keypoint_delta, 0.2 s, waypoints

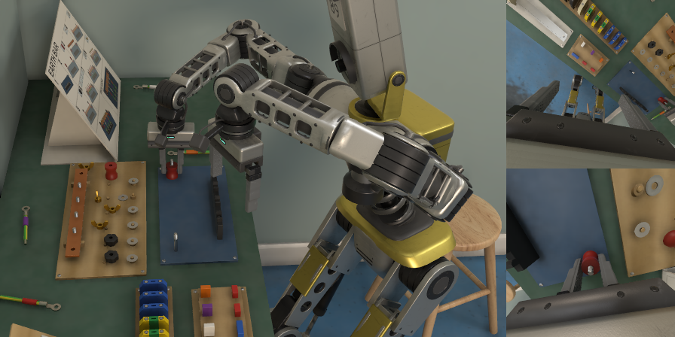R -154 1126 1562, 0 100 -1, -100 0 -4, 29. L 0 840 1114, 0 100 0, -54 0 84, 110. Base. Camera 1152, 2 58 81, 100 -4 0

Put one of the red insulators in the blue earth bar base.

R500501500513500501487500499 L500500500 B500500500
